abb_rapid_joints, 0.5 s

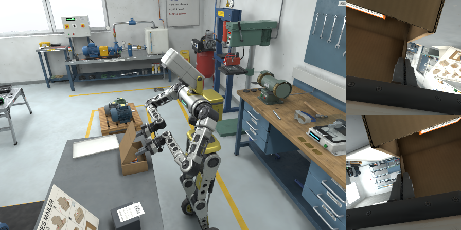R joints 52 36 -93 128 -20 -99 96, 442 -114 136, 94 -10 -34, 12 99 5, 2. L joints 40 34 -79 126 -24 -89 84, 451 90 136, 94 2 -34, -4 100 -4, 2. Torso joints 487. Base. Camera 588 1305 1007, -26 -85 -46, -95 31 -3
T_ROB_R: MoveAbsJ [51.5,36.0,-92.9,128.0,-20.2,-98.6,96.5], vmax, fine, tool0;
T_ROB_R: g_MoveTo 2.3;
T_ROB_L: MoveAbsJ [39.6,33.6,-79.5,126.1,-24.5,-89.4,84.3], vmax, fine, tool0;
T_ROB_L: g_MoveTo 2.2;
Set_torso [486.8];
Set_base [0.0,0.0,0.0];

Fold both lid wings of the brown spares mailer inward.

T_ROB_R: MoveAbsJ [48.0,36.9,-105.4,120.3,-44.4,-96.0,104.3], vmax, fine, tool0;
T_ROB_R: g_MoveTo 0.5;
T_ROB_L: MoveAbsJ [34.8,37.0,-89.2,118.6,-50.1,-81.8,95.7], vmax, fine, tool0;
T_ROB_L: g_MoveTo 0.4;
